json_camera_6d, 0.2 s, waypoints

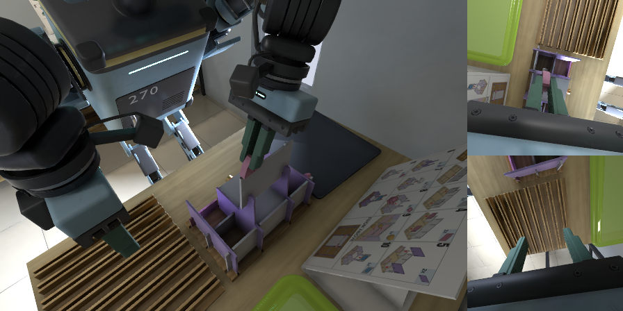R -154 95 307, 3 68 73, 66 53 -52, 60. L 29 4 368, -22 82 54, -66 -53 54, 11. Base. Camera 1322, -4 -68 -73
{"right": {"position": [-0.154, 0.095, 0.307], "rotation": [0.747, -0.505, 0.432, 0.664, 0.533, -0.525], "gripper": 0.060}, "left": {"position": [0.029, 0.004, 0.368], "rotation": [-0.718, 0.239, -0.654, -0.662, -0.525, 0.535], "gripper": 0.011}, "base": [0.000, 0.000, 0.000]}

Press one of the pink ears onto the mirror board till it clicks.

{"right": {"position": [-0.154, 0.095, 0.307], "rotation": [0.748, -0.504, 0.432, 0.663, 0.534, -0.525], "gripper": 0.060}, "left": {"position": [0.029, 0.002, 0.366], "rotation": [-0.717, 0.238, -0.655, -0.662, -0.525, 0.535], "gripper": 0.000}, "base": [0.000, 0.000, 0.000]}
